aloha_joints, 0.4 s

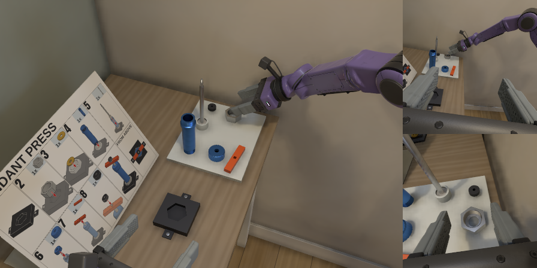R joints 128 12 -29 85 -87 44 -128, 670 -465 80, 79 10 -60, 13 -99 0, 63. L joints 137 35 34 75 57 -87 112, 574 117 343, -3 -97 -22, -100 2 7, 94. Torso joints 669. Base. Camera 398 329 871, 30 -60 -74, -90 -44 -1
[2.388, 0.607, 0.586, 1.311, 1.003, -1.514, 1.963, 1.00, 2.239, 0.207, -0.500, 1.484, -1.515, 0.768, -2.238, 0.67, 0.669, 0.000, 0.000, 0.000]

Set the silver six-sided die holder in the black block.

[2.389, 0.608, 0.586, 1.313, 1.003, -1.515, 1.963, 1.00, 2.116, 0.228, -0.455, 1.383, -1.445, 0.746, -2.267, 0.67, 0.669, 0.000, 0.000, 0.000]
